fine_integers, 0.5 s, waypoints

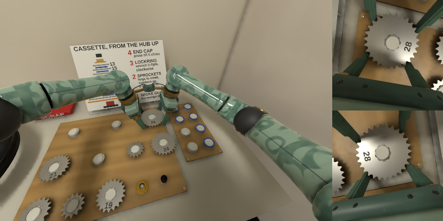R 619 -103 16, 1 31 -95, 100 -1 1, 90. L 619 -9 17, 0 -29 -96, -100 1 -1, 90. Base. Head -14 43. Camera 206 -20 440, 71 -18 -68, -25 -97 0
61862,-10277,1565,-20605,-20458,-3345,9014,61928,-895,1716,20553,-20773,3100,8958,0,0,0,-2482,7508

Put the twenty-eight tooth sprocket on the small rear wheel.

61865,-9749,3472,-20558,-20414,-3444,8820,61827,-1551,3632,20446,-20679,3225,8847,1,-25,-3,-2478,7508
